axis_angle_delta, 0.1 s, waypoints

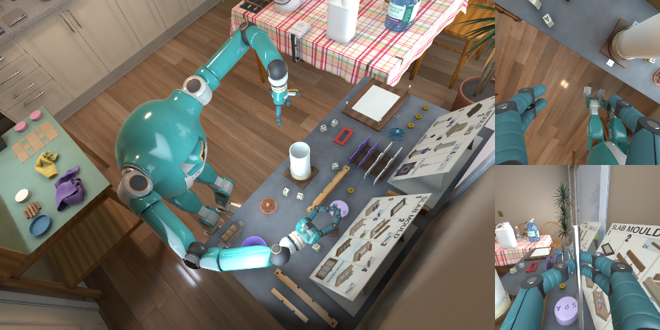R 741 -41 224, 51 86 -1, 86 -51 1, 2, tips 0 -10 144, 12 10 146, -12 10 146. L 421 315 223, 1 0 -100, 13 -99 0, 93, tips 0 56 145, 12 -54 147, -12 -55 147. Base. Camera 776 -408 1173, -35 39 -85, 90 40 -18

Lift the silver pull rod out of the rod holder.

right position: -1.2 -0.2 5.4; gripper: 0.0; thumb: 0.0 2.9 -1.9; index: 0.0 -2.5 -1.3; middle: 0.0 -2.5 -1.3
left position: 0.0 -0.1 0.0; rotation: -0.13 0.68 -0.72 0.7; gripper: 9.5; thumb: 0.0 0.0 0.0; index: 0.0 -0.1 0.0; middle: 0.0 0.0 0.0
base: 0.0 0.0 0.0
